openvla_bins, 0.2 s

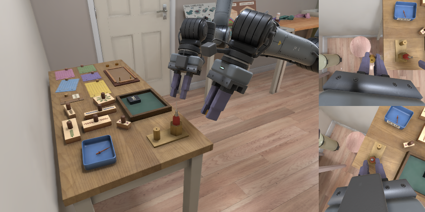R 60 -37 693, -23 97 4, -87 -23 44, 22. L 124 16 532, -37 89 26, -27 -38 89, 17. Base. Camera 463, -3 -86 -50

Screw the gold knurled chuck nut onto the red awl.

121 109 134 130 131 130 60 125 125 134 131 130 124 1 128 128 128
